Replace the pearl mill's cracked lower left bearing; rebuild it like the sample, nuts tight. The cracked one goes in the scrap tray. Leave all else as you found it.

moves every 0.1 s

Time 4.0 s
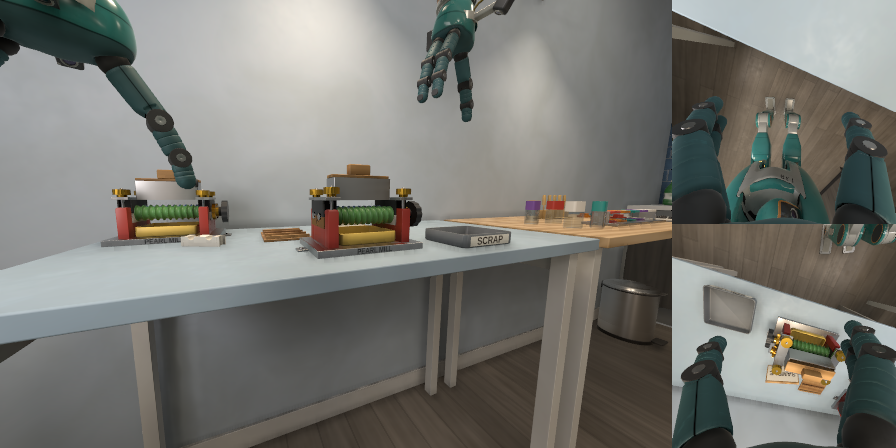C507 R553459352500600500423500436126t500425646i512574647m488574647e498418304 L450494296500600500577500564126t500575645i512426647m488426647e402442240 E459506

hold
L500494500
L500486500
L500475500
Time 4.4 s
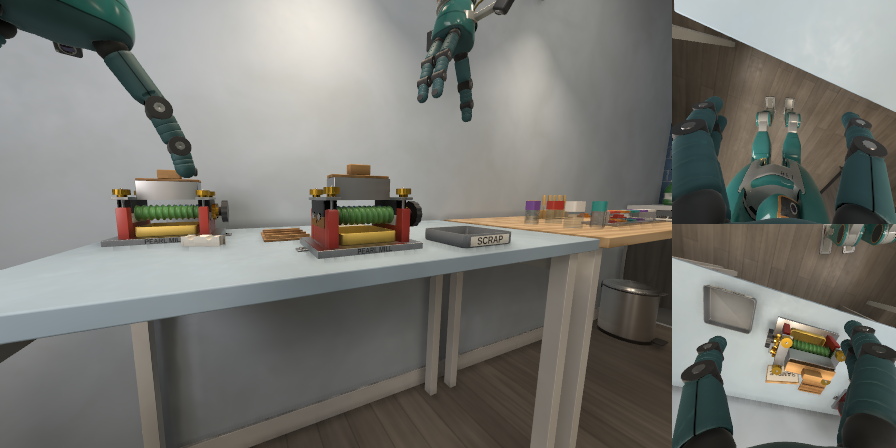C507 R553459352500600500423500436126t500425646i512574647m488574647e498418304 L450490296500600499577500564126t500575645i512426647m488426647e402441239 E459506

L500467500
L501463499
L501463499
L500467500
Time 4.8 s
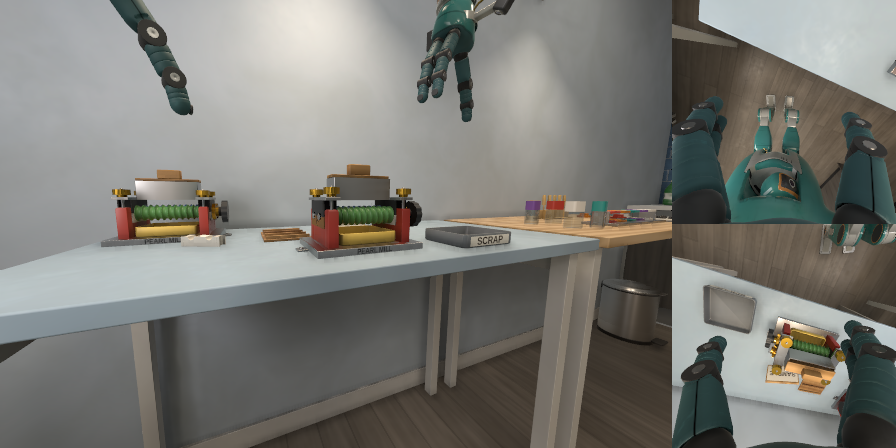C507 R553459352500600500423500436126t500425646i512574647m488574647e498418304 L450474296500600500577500564126t500575645i512426647m488426647e405434239 E459506

L500475500
L500484500
hold
hold
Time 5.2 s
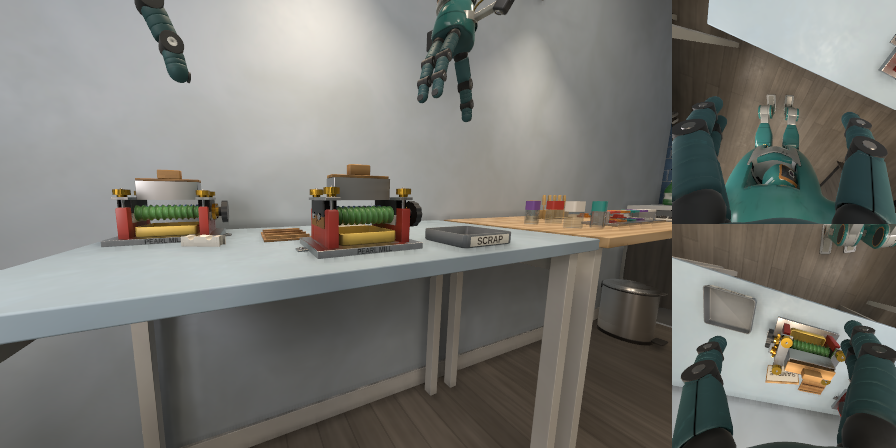C507 R553459352500600500423500436126t500425646i512574647m488574647e498418304 L450469296500600500577500564126t500575645i512426647m488426647e407431238 E459506

hold
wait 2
B502497498
B504493494
B507488491
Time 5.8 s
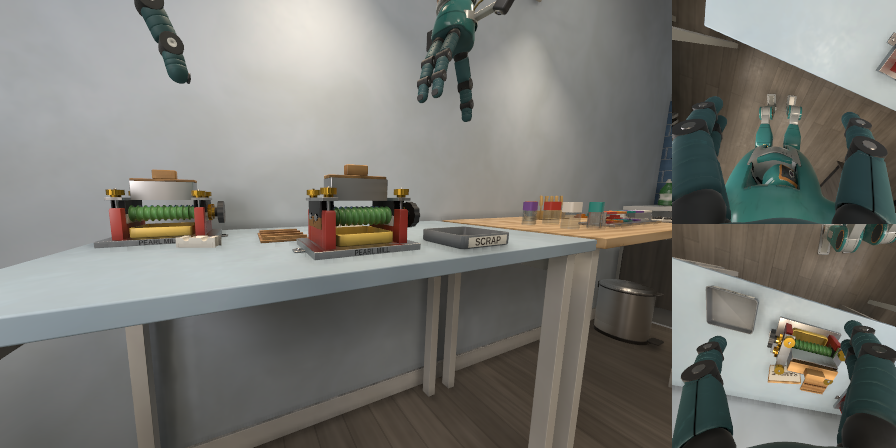C507 R553458352500600500423500436126t500425646i512574647m488574647e498418303 L450469295500600500577500564126t500575645i512426647m488426647e407431238 E459506

B510483487
B513479484
B515475480
B516471478
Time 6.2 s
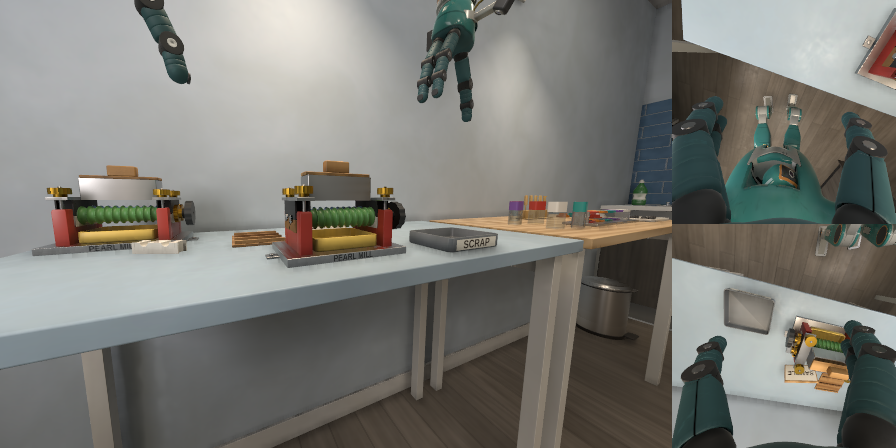C507 R553458352500600500423500436126t500425646i512574647m488574647e497418302 L450469296500600500577500564126t500575645i512426647m488426647e407431236 E459506

B518468476
B520466474
B521464472
B521463471
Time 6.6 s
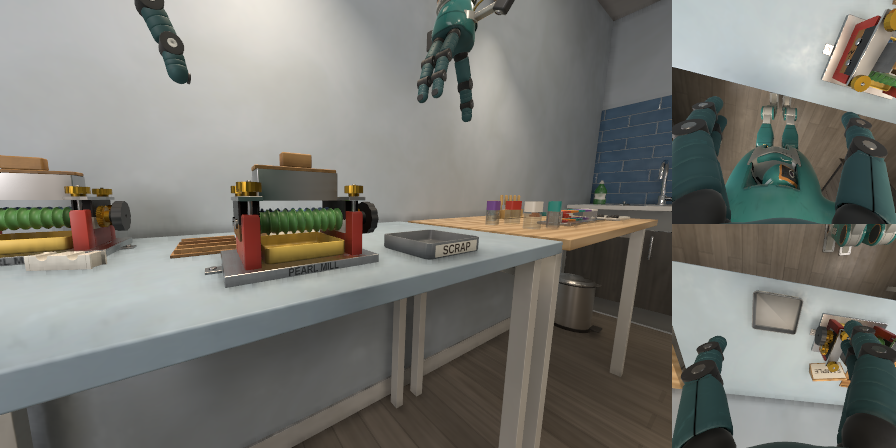C507 R553459352500600500423500436126t500425646i512574647m488574647e497418301 L450469296500600500577500564126t500575645i512426647m488426647e407431235 E459506

B521462471
B521462471
B521463471
B521464472
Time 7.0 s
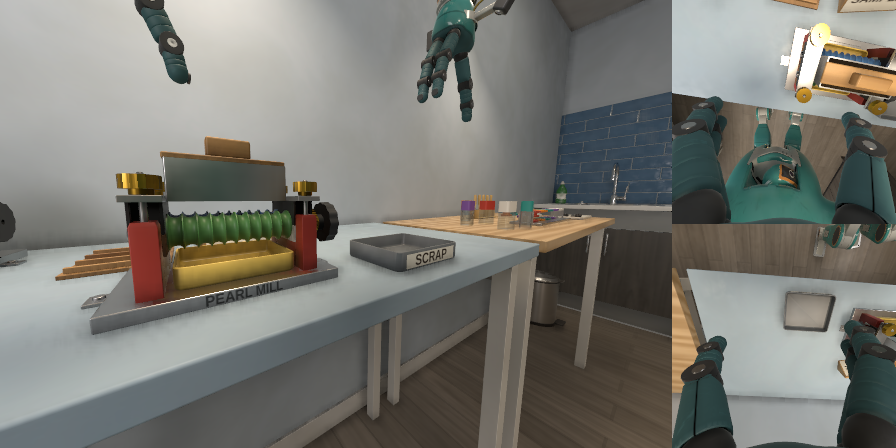C507 R553459352500600500423500436126t500425646i512574647m488574647e497418301 L450469296500600499577500564126t500575645i512426647m488426647e406431235 E459506

B520465473
B518468475
B517471477
B515474480
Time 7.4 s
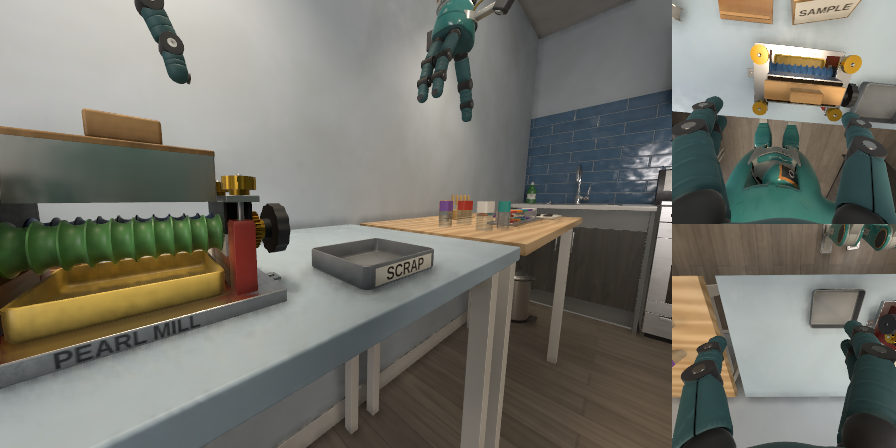C507 R553459352500600500423500436126t500425646i512574647m488574647e497418302 L450469296500600499577500564126t500575645i512426647m488426647e407431236 E459506

B513479484
B510483487
B508487490
B505491493
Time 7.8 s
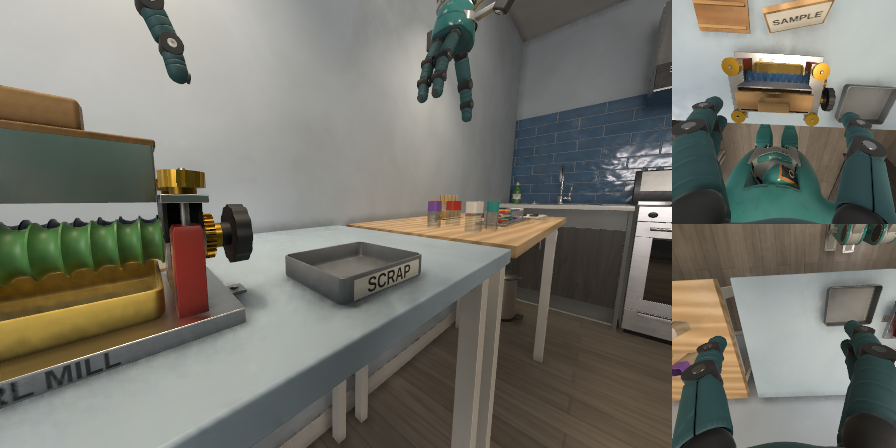C507 R553459352500600500423500436126t500425646i512574647m488574647e498418303 L450469296500600499577500564126t500575645i512426647m488426647e407431237 E459506

hold
hold
hold
hold
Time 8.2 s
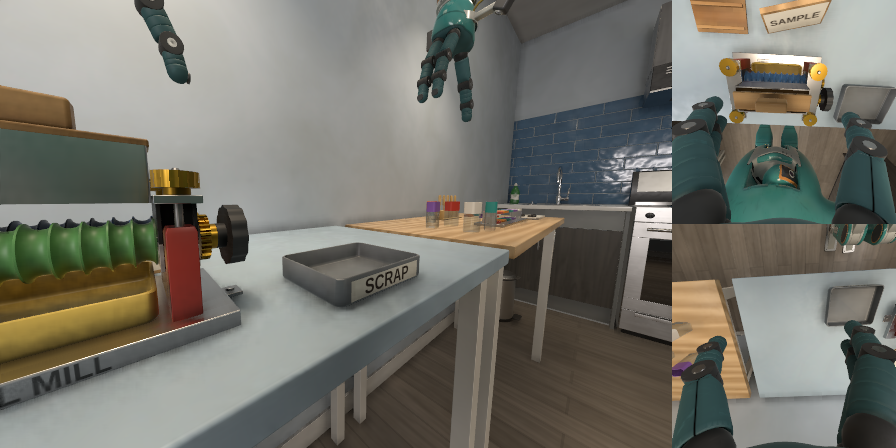C507 R553458352500600500423500436126t500425646i512574647m488574647e499418304 L450469295500600500577500564126t500575645i512426647m488426647e408431239 E459506

hold
E501500
E516500
E544499
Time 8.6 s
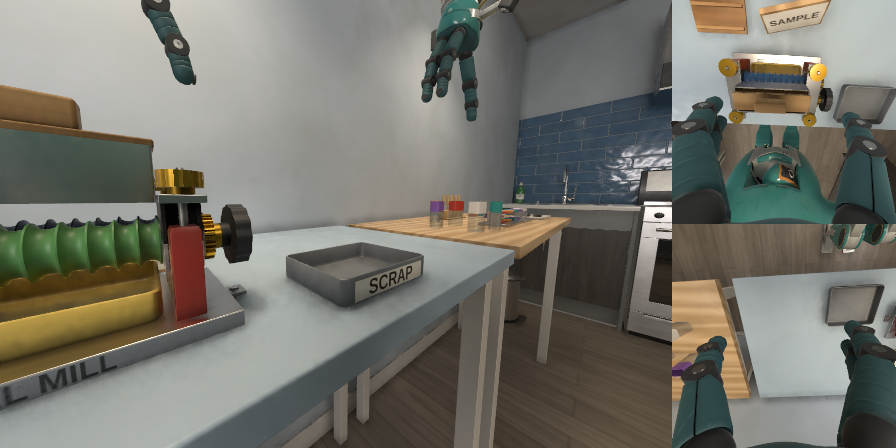C507 R557459350500600500421500439126t500425646i512574647m488574647e501418304 L452469297500600500579500561126t500575645i512426647m488426647e408431241 E461506

E579499
E606498
E618498
E613498
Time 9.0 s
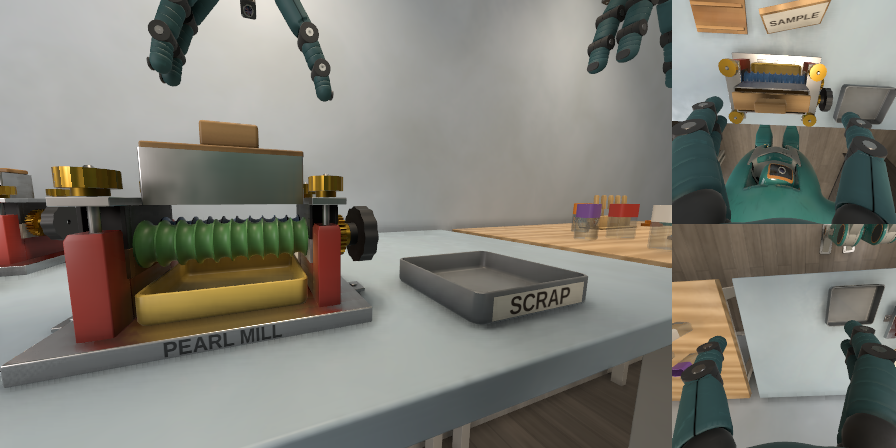C506 R603459315500600500402500478126t500425646i512574647m488574647e533418297 L486469311500600500597500522126t500575645i512426647m488426647e422431280 E486506

E589498
E555499
hold
hold
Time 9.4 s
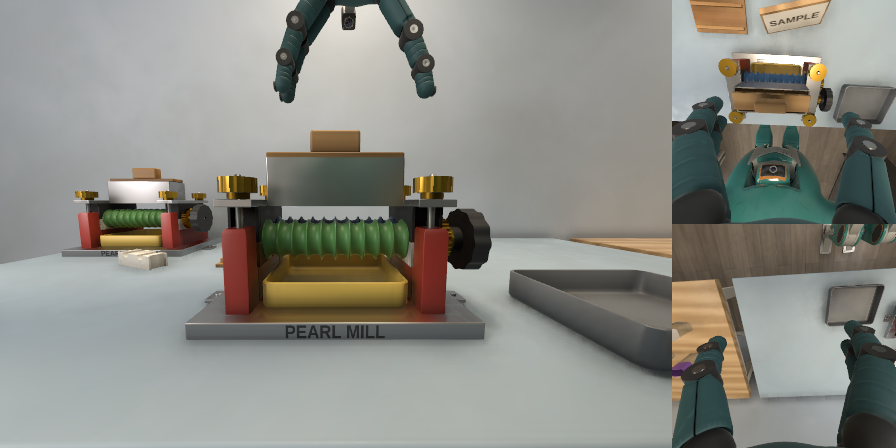C506 R622459288500600500400500502126t500425646i512574647m488574647e549419287 L507469313500600500600500498126t500575645i512426647m488426647e438431297 E500506

hold
hold
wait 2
R506502491497504499500t500505500i500495500m500495500 L496502497500506500500t500495500i500505500m500505500e494497498
R513504481493508498500t500509500i500491500m500491500 L491505494500512500500t500491500i500509500m500509500e488495496
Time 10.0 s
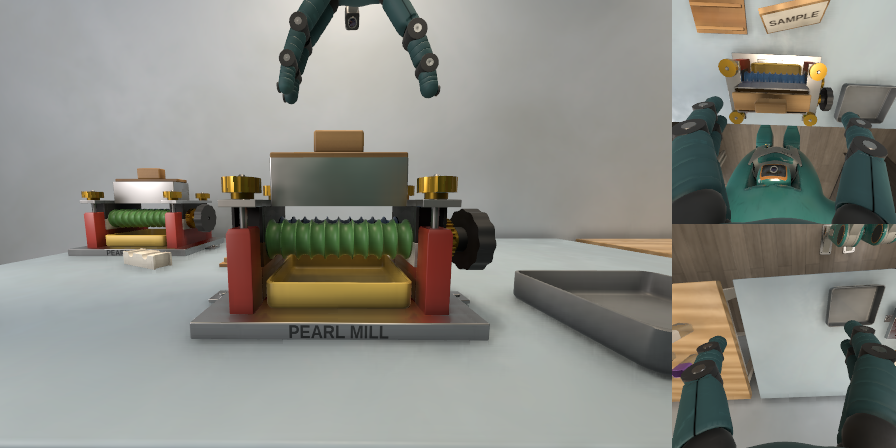C506 R623459286500600498400501505126t500426646i512573647m488573647e550419287 L507470312500600500600500494126t500574646i512427647m488427647e437431297 E501506

R518504471489512497500t500507502i500496501m500496501 L487506492500516500500t500488500i500512500m500512500e484498497
R520502463486516496500t500517504i500487503m500487503 L485507491500519500500t500490500i500511500m500511500e482504499
R518498456484519495500t500503499i500497499m500497499 L484508490500520500500t500492500i500511500m500511500
R515494452482520494500t500506498i500491499m500491499 L484509490500520500500t500494500i500511500m500511500
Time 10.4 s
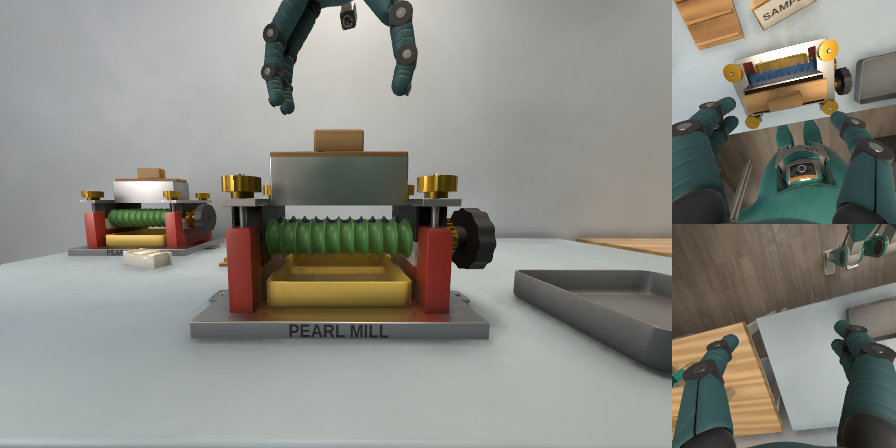C506 R631460270503598479404509526104t500440649i512561649m488561649e557424291 L501473308500600500595500468103t500561646i512441647m488441647e430431297 E501506

R510487450481522492500t500502497i500494498m500494498 L484508490500521500500t500494500i500511500m500511500
R504482451480523491500t500506499i500491499m500491499 L484508490500521500500t500494500i500511500m500511500
R497477456480523491500t500507499i500490499m500490499e513517509 L484508490500520500500t500493500i500511500m500511500
R491473459480523490500t500508500i500489500m500489500 L484508490500520500500t500492500i500511500m500511500
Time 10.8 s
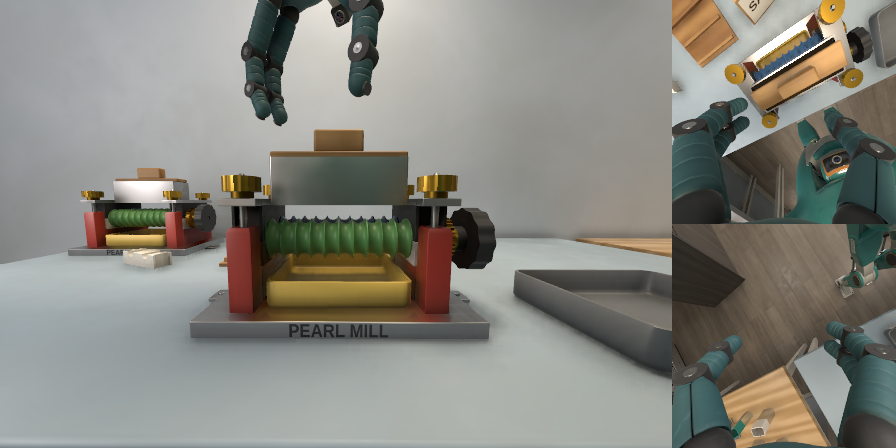C506 R632452248502587451420531551091t500444646i512552647m488552647e565431296 L494476304500600500580500441083t500554646i512454647m488454647e422435297 E501506

R483469465480523488500t500507500i500490500m500490500 L484508490500520500500t500492500i500512500m500512500
R477467470481524487500t500507500i500492500m500492500 L484509491500520501500t500491500i500512500m500512500
R471466478481524487500t500507500 L484508491500520501500t500491500i500512500m500512500
R466467485482523487500t500507500i500492500m500492500 L485509490500520500500t500491500i500506500m500506500
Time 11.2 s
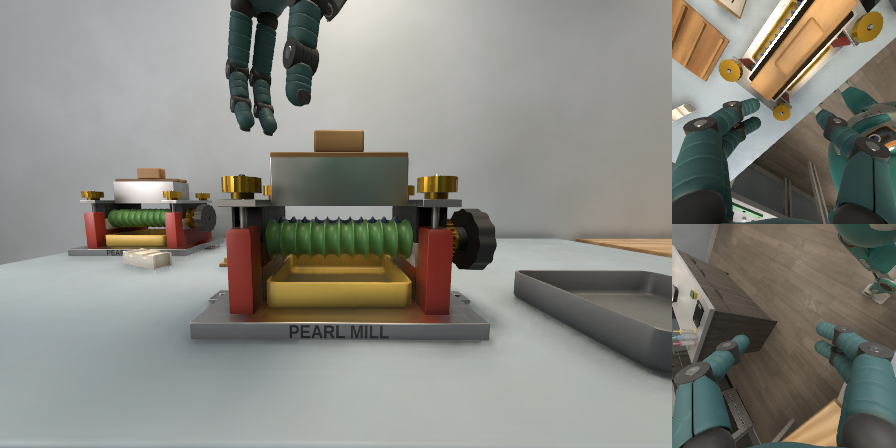C506 R622438235495570429449559562073t500453646i512542646m488542646e569440299 L487480300500600501559501419060t500544646i512467647m488467647e415439296 E501506

R461469493482522485500t500508500i500489500m500489500 L486511491499518500500t500490500i500506500m500506500e484507496
R457472499483522484500t500508500i500488500m500488500 L488512493499515500500t500488500i500504500m500504500
R454476506484522484500t500511500i500489500m500489500e500526507 L492511495500509500500t500492500i500501500m500501500
R454480511485522483500t500512500i500495500m500495500e500526506 L497509498500504500500t500489497i500510497m500510497
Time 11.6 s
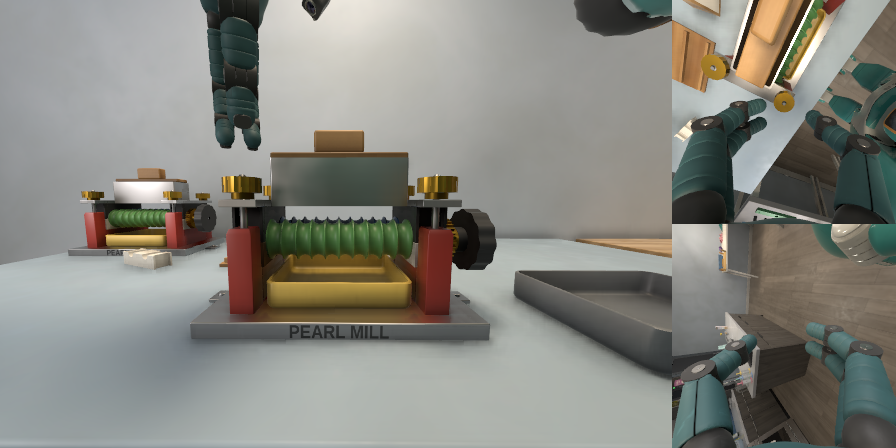C506 R604425234484553417485582555052t500462646i512531647m488531647e569451303 L482485297500600501540500408042t500532646i512473647m488473647e409443295 E501506

R453486516486521483500t500511500i500495500m500495500e501526505 L499506500t500496500i500501500m500501500
R452491519487520483500t500511497i500490498m500490498 L500503500t500490497i500508498m500508498
R453497522488519482500t500503500i500498500m500498500 L500501500500500500500t500500501i500497501m500497501
R453502525489518481500t500511497i500492498m500492498
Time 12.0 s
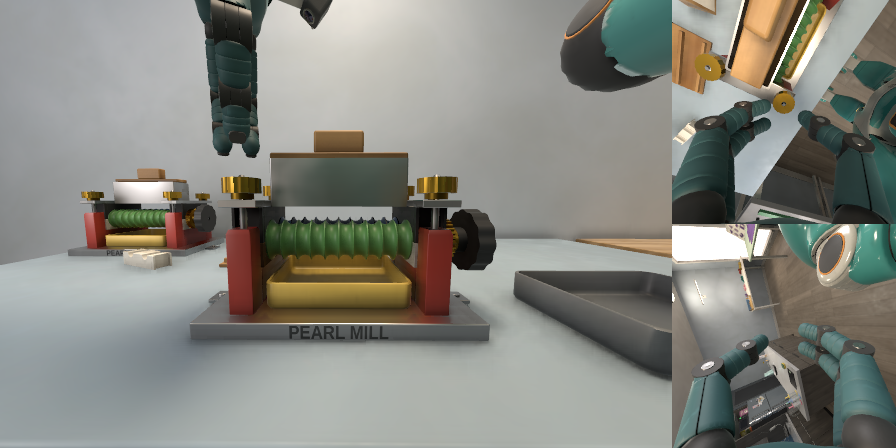C506 R583420242471542414523590537031t500475644i512523646m488523646e569464305 L482487296500600500539500408029t500524644i512478646m488478646e409444295 E501506

R455508526490517481500t500498501i500503501m500503501
R456513527491517481500e501528500
R459518527492516481500e501526499
R460522526493516481500e500526499
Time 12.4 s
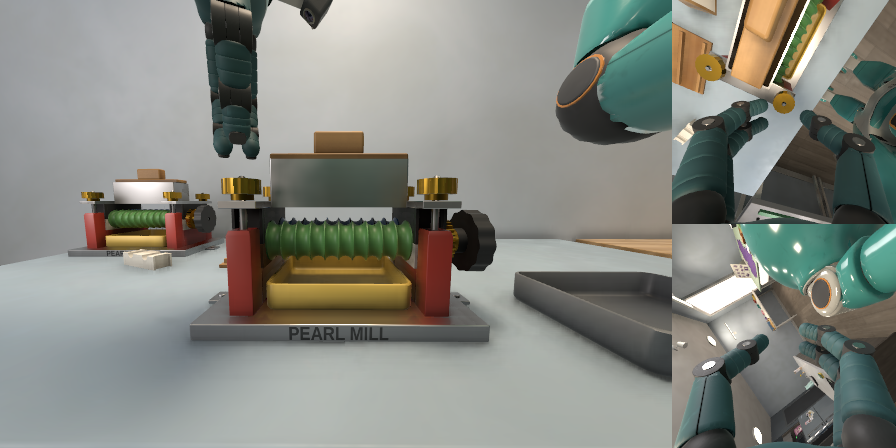C506 R563426254462540416555582514034t500474645i512525647m488525647e570476305 L482487296500600500539500408035t500527646i512475646m488475646e409444295 E501506

R462526525495515480500e505524498
R464529524496514479500e525522494
R467532523497514479500e545517489
R469536522499514479500e549509486
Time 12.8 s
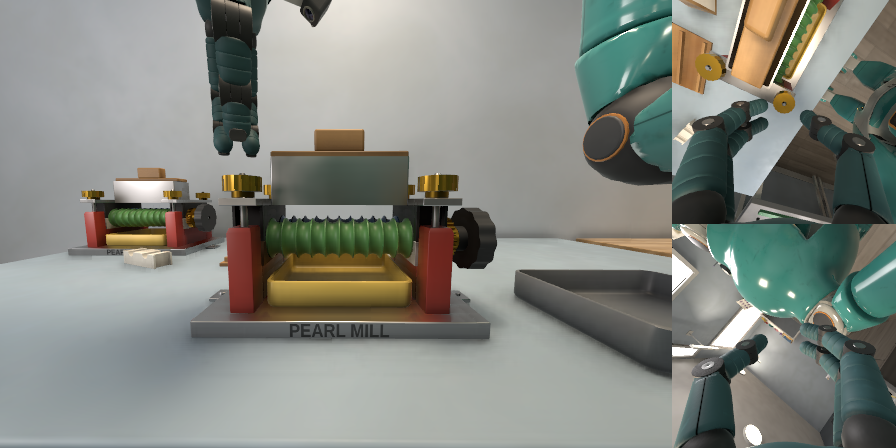C506 R548438265458546422579562495036t500473645i512526647m488526647e579485302 L482486297500600500539500408035t500527646i512475646m488475646e409443295 E501506

R471539521501513479500e544500486
R473541520503513478500e535493488
R475543519506513477500e527487491
R477543519509513476500e520481494
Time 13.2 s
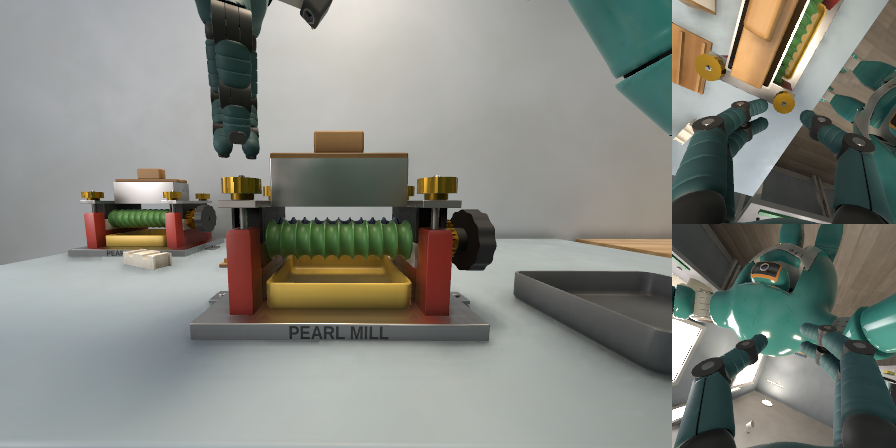C506 R536457274463562431592533480036t500473645i512526647m488526647e594484297 L482486297500600500539500408035t500527646i512475646m488475646e409444295 E501506

R480541519514512476500e513474497
R483536519518511477500e507466499
R485528519523510478500e506456498
R488520519526509481500e501450497
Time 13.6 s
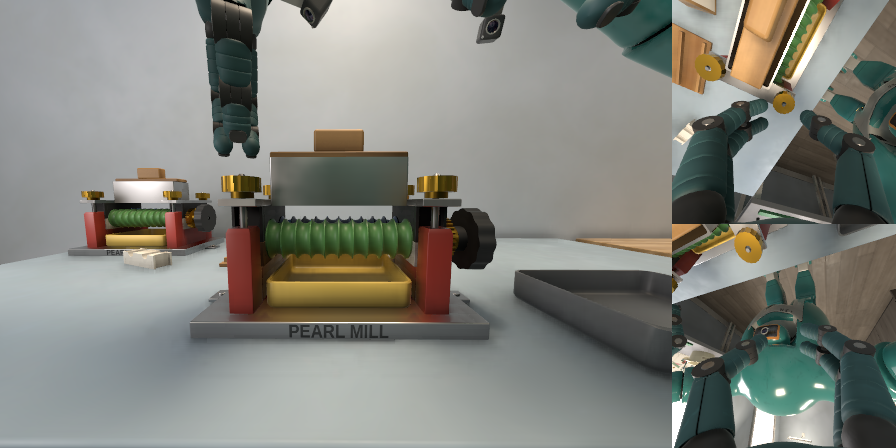C506 R529473284480587455595506469036t500473645i512526647m488526647e597469297 L482486297500600500539500408035t500527646i512475646m488475646e409444295 E501506

R490510520528507484500e498444494
R490505520528505486500e495447492 Le500500500
R490510519523504490500e494460493
R490519516516502494500e496474494
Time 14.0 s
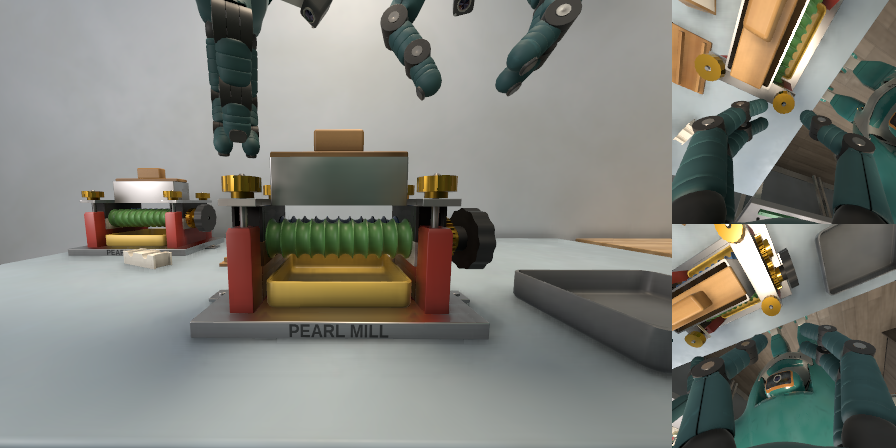C506 R525478293498600492593499462036t500473645i512526647m488526647e595449294 L482486297500600500539500408035t500527646i512475646m488475646e409443295 E501506

R492520510508501498500e500485495
R495515505503500500500e501493497
R498510502501500500500e502497498
R499505500
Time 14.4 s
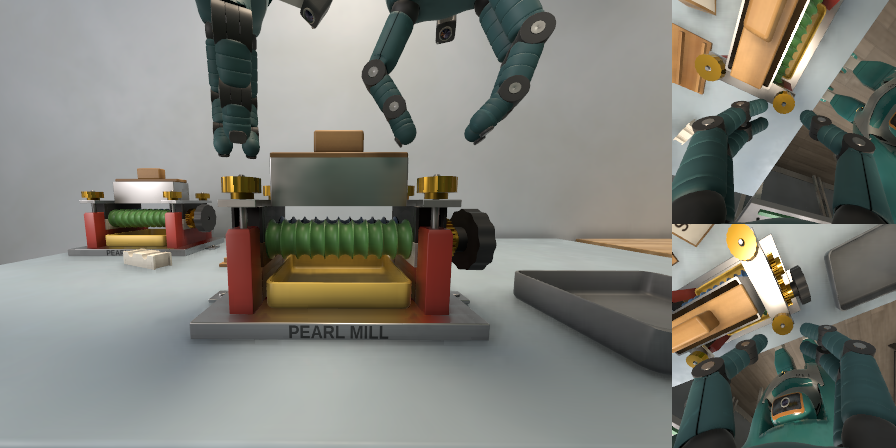C506 R523485296500600500592500462036t500473645i512526647m488526647e595444293 L482486297500600500539500408035t500527646i512475646m488475646e409443295 E501506

R499502500
hold
hold
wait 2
R499512501500498500500 L501511500
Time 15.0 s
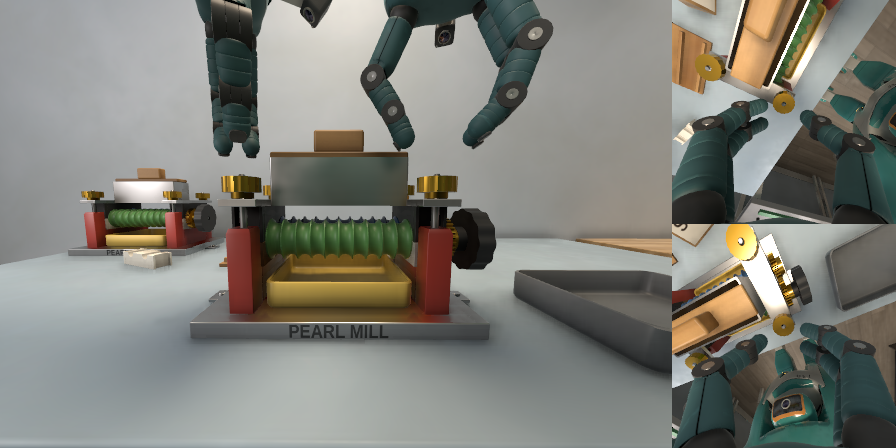C506 R523485297500600500592500461036t500473645i512526647m488526647e595444293 L482486297500600500539500408035t500527646i512475646m488475646e409443295 E501506

R499523503500497500500 L502521500500501500500
R499523503 L502522500
R500515501 L501516500t500499500
R500509500t500504499i500497499m500497499 L500510499t500496499i500503499m500503499
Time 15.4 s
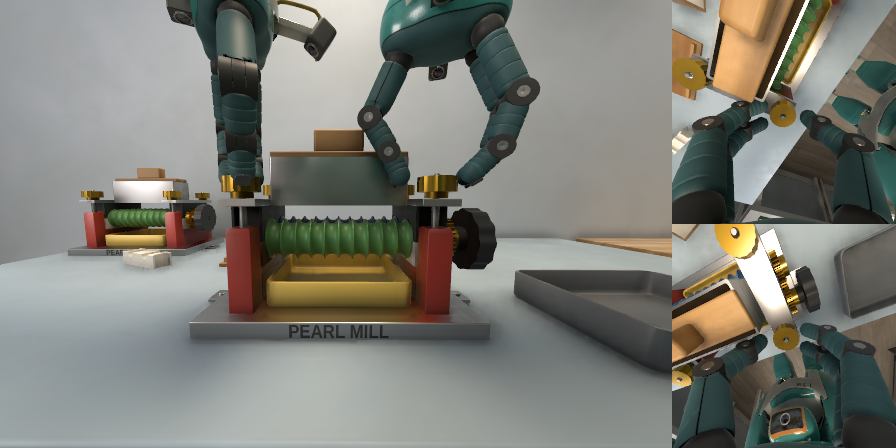C506 R522494297500600500593500464036t500473645i512526647m488526647e596449294 L482494296500600500538500407035t500527646i512475646m488475646e409448296 E501506

R500505500t500503500i500497500m500497500 L500505499t500497500i500503500m500503500
Rt500504500i500495500m500495500 L500502500t500496500i500505500m500505500
R500501500500499500500t500507501 L500501500500499500500t500495499i500503500m500503500
Rt500504500i500495500m500495500 L500500500t500481493i500514496m500514496
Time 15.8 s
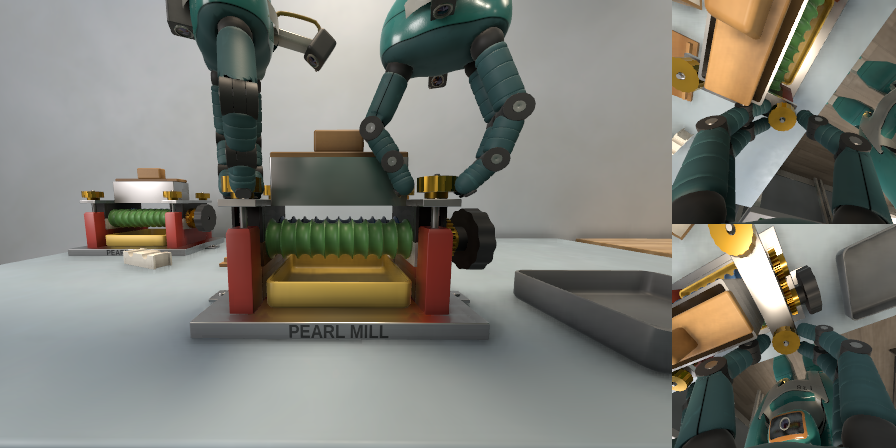C506 R522495297500600500593500464027t500477645i512522647m488522647e596450294 L482496296500600500538500408027t500522645i512478646m488478646e409448297 E501506

R500500500500498501500t500504500i500495500m500495500 L500499500500498500500t500496500i500504500m500504500
Rt500504500i500495500m500499500 Lt500501501i500500501m500499501
R500500500500498500500t500510497i500493498m500493498 L500499500500498500500t500485494i500512496m500511496
R499500500500498500500t500525488i500481492m500481492 L500500500500498500500t500469483i500524489m500524489
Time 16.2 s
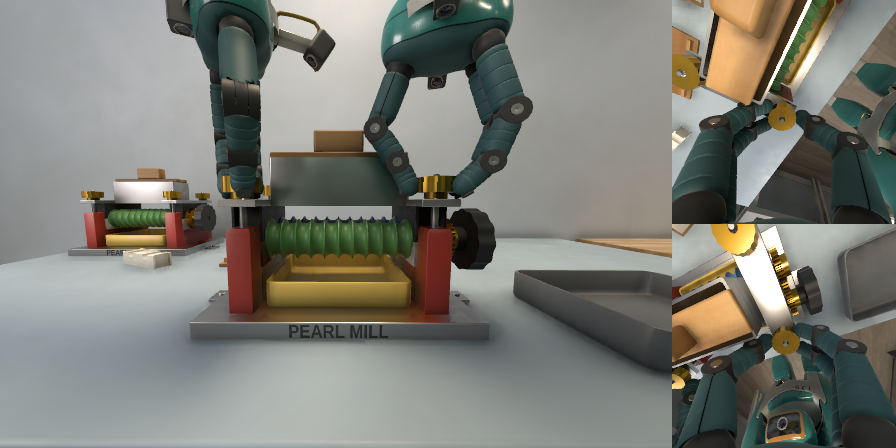C506 R522495297500600500594500467022t500481646i512519647m488520647e596450294 L482496296500600500541500409021t500519645i512481646m488481646e409448297 E501506

R499500500500497500500t500532481i500475488m500474488 L500500500500497500500t500461475i500531484m500532484
R500500500500494500500t500526486i500479491m500479491 L500500501500493500500t500463476m500529486
R500499500500489500500t500527486i500478491m500478491 L500499501500489500500t500463475i500531485m500530485
R500499500500480500500t500529483i500476489m500476489 L500499501500480500500
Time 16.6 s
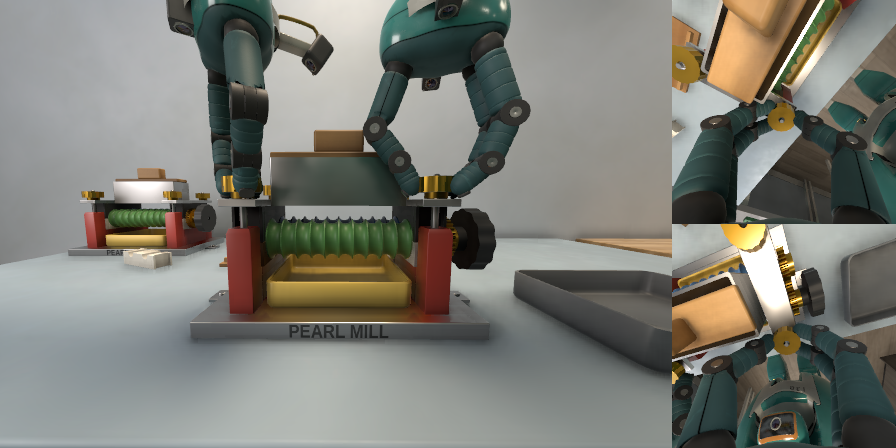C506 R522495297500600500597500475018t500483644i512518646m488518646e596451295 L483496296500600500549500413017t500517644i512483645m488483645e409448297 E501506

R500499500500472500500t500531482i500474488m500474489 L500499501500472500500
R500499500500467501500 L500499501500467500500t500463476m500531485e498490496
R501499500500464501500 L499499501500464500500
R501499500501465501500e500505501 L499499501500464500500
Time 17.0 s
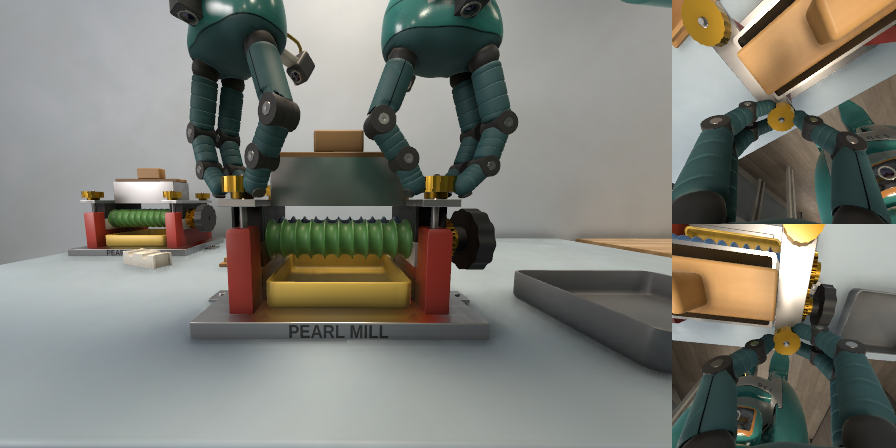C506 R522495297500600500598500521018t500483644i512517646m488518646e595454296 L483496296500600500582500443017t500517644i512483645m488483645e409445296 E501506

R500499500501470500500e501497500 L499499501500469500500
R500499500500482500500 L499499501500482500500
Rt500530483i500476489m500476489
hold
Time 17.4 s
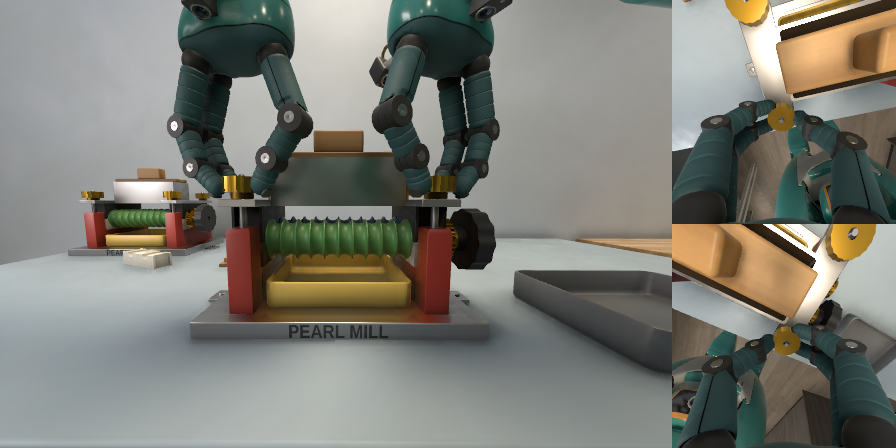C506 R522495297500600500588500548018t500483644i512517646m488518646e595454296 L483496297499600500595501469017t500517644i512483645m488483645e409443295 E501506

hold
R500499500500502500500t500516493i500487495m500487495 L499499500t500479490i500516494m500516494
R501498500500505500500t500500499i500499500m500499500 L499498500t500501500i500501500m500501500
R500498500500512500500t500499500i500501500m500501500 L499498500500502500500t500502500i500499500m500499500
